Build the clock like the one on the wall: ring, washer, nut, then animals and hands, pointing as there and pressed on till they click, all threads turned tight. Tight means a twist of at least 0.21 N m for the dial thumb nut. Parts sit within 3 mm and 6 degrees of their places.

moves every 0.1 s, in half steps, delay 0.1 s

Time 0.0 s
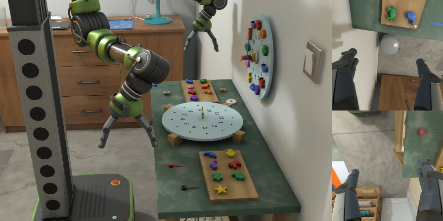C526 R471645495500600500600500509126t500425646i512574647m488574647e437582566 L540645711500600500400500491126t500575645i512426647m488426647e477559705

R498498501 L496498502
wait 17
R499498503500498500500t500501500i500499500m500499500 L498500501499502498500t500499500i500501500m500501500
R508498512503490496500t500509500i500491500m500491500 L501502506495506494500t500491500i500509500m500509500
R517496521504480494500t500512500i500488500m500488500 L503508512489514487500t500488500i500512500m500512500
R526496530506470490500t500511499i500489499m500489499 L505510520484522481500t500489500i500511500m500511500
R531494536508462489500t500510499i500490499m500490499 L505512524482528476500t500489500i500511500m500511500
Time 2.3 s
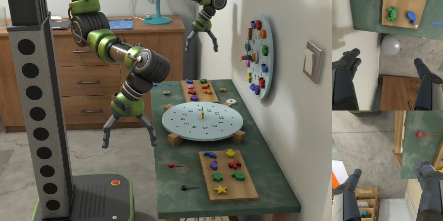C526 R473645497502600502599498516111t500435646i512563647m488563647e437583568 L541646711504600496400504496112t500565646i512436647m488436647e475561706

R533494540510458488500t500511500i500489500m500489500 L501510526481530474500t500489500i500511500m500511500
R534490539507456488500t500512500i500488500m500488500 L501508526482532473500t500489500i500511500m500511500
R531490541507456488500t500512500i500488499m500488499 L497504526485534474500t500489500i500511500m500511500
R531490541506456490500t500512495i500488494m500488494 L493502526488536475500t500489497i500511496m500511496
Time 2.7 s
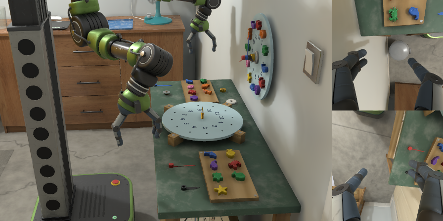C526 R478644502507600507593491537088t500447646i512552647m488552647e435584571 L542648715516598485402517510089t500554646i512448647m488448647e469566708

R528490540506456490500t500512490i500487489m500487489 L488500526488536475500t500489492i500511491m500511491
R526488541505456491500t500507493i500494493m500494493 L485498525490538476500t500489487i500508491m500508491
R522488541505456491500t500504493i500496493m500496493 L482496527492538475500t500495493i500504493m500504493
R522486541505456491500t500503499i500499500m500499500 L478494528495538476500t500496494i500504494m500504494
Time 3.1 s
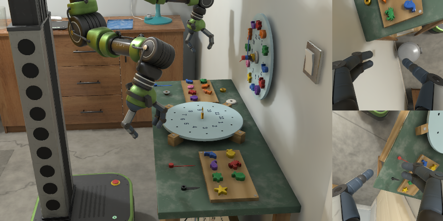C526 R484643509510599513579484559058t500461638i512536638m488536638e433585576 L541648719525593473410533529060t500539638i512462639m488462639e461571710

R519486540504456494500t500514496i500490498m500490498 L472492529496538478500t500492499i500506498m500506498
R519484540502454495500t500504499i500497499m500497499 L469490528498540479500t500499498i500502498m500502498
R517486539502454495500t500511496i500492497m500492497 L465488528501540479500t500493498i500505499m500505499
R516484537501454493500t500494498i500504498m500504498 L460488528504542480500t500503500i500498500m500498500
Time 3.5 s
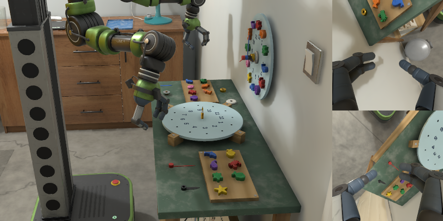C526 R488640517509598518557480580043t500470634i512530635m488530635e430586581 L537647724531588463427547550049t500533633i512467634m488467634e450577711

R513484536499456494500t500501498i500499499m500499499 L457486530505542482500t500503499i500498499m500498499
R513482536497456495500t500495497i500502497m500502497 L454484529505542482500
R511482537498456496500t500496500i500503500m500503500 L452484530507542483500
R510480535498454496500 L448484530511542486500
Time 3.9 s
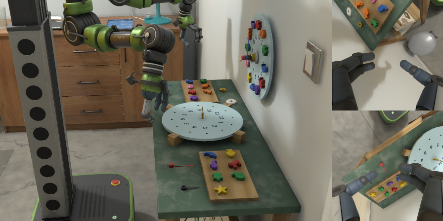C526 R491637524507598520532479592044t500469631i512530632m488530632e426586584 L530644729530585457447552567052t500535632i512466633m488466633e440581710

R509480533496454495500t500497501i500503501m500503501 L445484533514540487500
R509480531496454495500 L442482532514540489500
R508478530494456496500 L441482533514540489500
R508478530494456496500 L439480534517542489500
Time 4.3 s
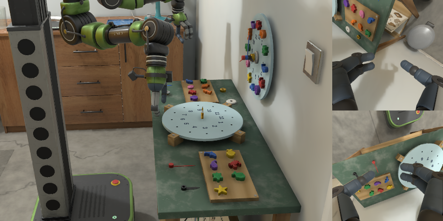C526 R492635529503598519509481598051t500465632i512533633m488533633e423587587 L522642734527586457467550580052t500535632i512466633m488466633e433583709

R508478530492456497500 L437480535519542493500
R507476528489456496500 L434478534522540494500
R506476526489456496500 L432476535522538496500
R506474526489456496500 L432476535525538497500
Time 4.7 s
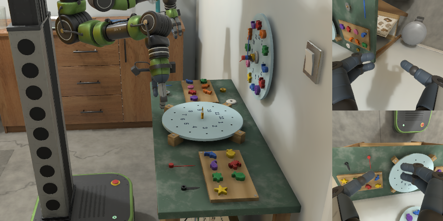C526 R494631534500599515482486597052t500465632i512534633m488534633e420587590 L511639740521589460491542590052t500535632i512466633m488466633e425585706

R505474524488456497500 L431474536526538499500
R504472522488458497500 L431472536527538500500
R505474520488462497500 L430468539528536502500
R503476516489468496500 L428466539529536504500
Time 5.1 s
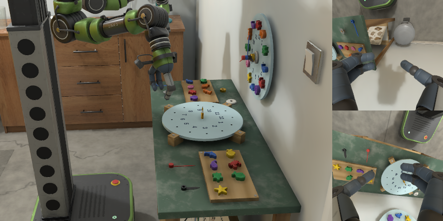C526 R495626538499600507457493590052t500465632i512534633m488534633e415586592 L499634746514594470513528595052t500535632i512466633m488466633e416586702

R504480513490474498500 L430464539529534506500
R502484513492480497500 L431464536529532508500
R501488506495486498500 L436464533527528509500
R499494503 L442466528524524508500
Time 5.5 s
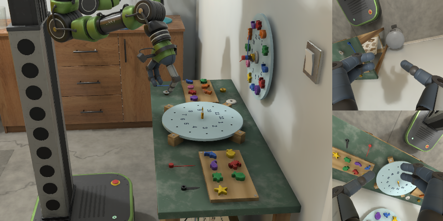C526 R496623540499600501442499582052t500465632i512534633m488534633e412586594 L487629754506599485532512594052t500535632i512466633m488466633e408587697

L454470524521518506500
L462474518518514505500
L475484512511510504500
hold
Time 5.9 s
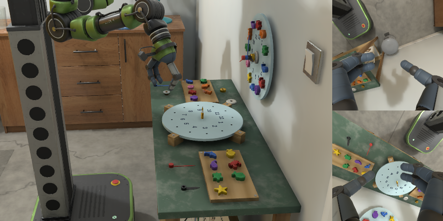C526 R496622541500600500439500580052t500465632i512534633m488534633e411586594 L478623758501600497543502590052t500535632i512466633m488466633e403586693

hold
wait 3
L497498499
R496498500
hold
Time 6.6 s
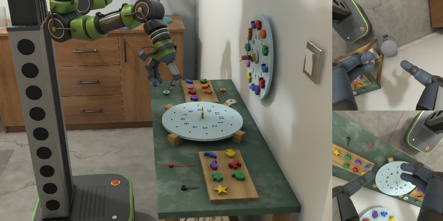C526 R496622541500600500440500580052t500465632i512534633m488534633e411586594 L477622759500600500546500589052t500535632i512466633m488466633e402586692

hold
L497500499
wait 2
B500497500
B501490499
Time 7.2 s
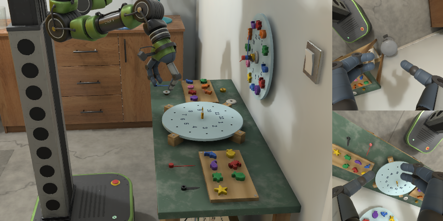C526 R496622541500600500440500580052t500465632i512534633m488534633e411586594 L477622759500600500546500589052t500535632i512466633m488466633e402586692

B502478499
B503466498
B504456498
B505448497
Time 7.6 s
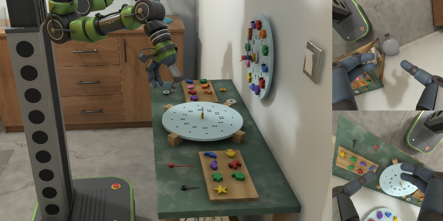C526 R498622528500600499440501580052t500465632i512534633m488534633e413586581 L480623747500600499546501589052t500535632i512466633m488466633e405586679

B506441497
B506438496
B506437496
B506439496
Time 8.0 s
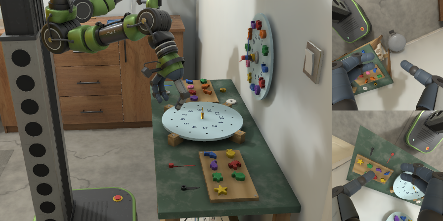C526 R501622504500600500441500581052t500465632i512534633m488534633e416586562 L485622722500600500547500588052t500535632i512466633m488466633e409586660

B506442497
B505447497
B504454497
B503464498
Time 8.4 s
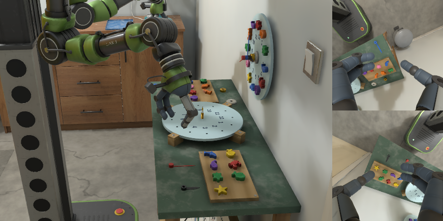C526 R505622479500600500442500581052t500465632i512534633m488534633e420586537 L490622698500600500548500588052t500535632i512466633m488466633e414586636

B502475499
B501486499
hold
hold
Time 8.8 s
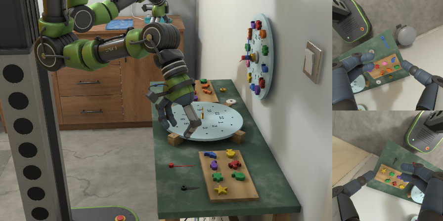C526 R505622469500600500442500581052t500465632i512534633m488534633e421586525 L492622688500600500548500588052t500535632i512466633m488466633e416586624

L497500504
R499500498
hold
hold
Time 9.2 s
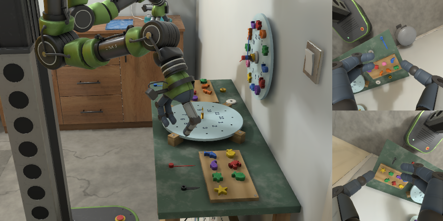C526 R505622471500600499442500581052t500465632i512534633m488534633e422586526 L492623689500600499548501588052t500535632i512466633m488466633e416586624

hold
hold
hold
hold
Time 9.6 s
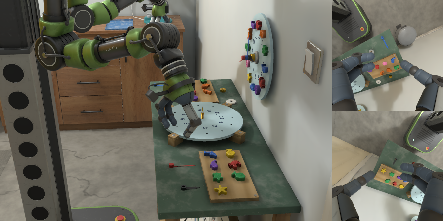C526 R505622470500600500442500581052t500465632i512534633m488534633e422586525 L492622688500600500548500588052t500535632i512466633m488466633e416586624

R498502501 L498504501
R497516499e500518500 L497516499e500518500
R497536499e500536500 L497534499e500536500
R497554499e498550501 L497552499e500550500
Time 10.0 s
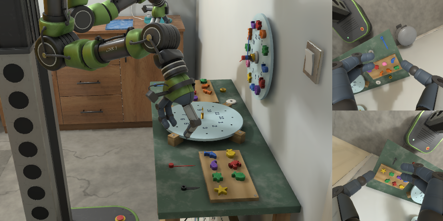C526 R505624470500600500442500581052t500465632i512534633m488534633e422586525 L492624689500600500548500588052t500535632i512466633m488466633e416586624

R498562501e498552501 L498560501e499552498
R498558501e498552501 L498560501e497552499
R498554501e500552500 L498556501e499552498
R497544499e502552499 L497544499e500552500
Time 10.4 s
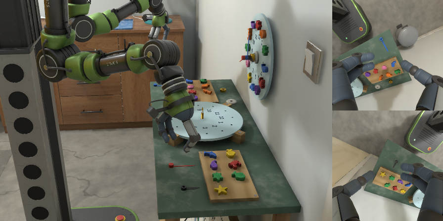C526 R505635470500600500442500581052t500465632i512534633m488534633e421597526 L492636689500600500548500588052t500535632i512466633m488466633e415597624

R497528499e504542498 L499528498e503542501
L499510498
hold
hold
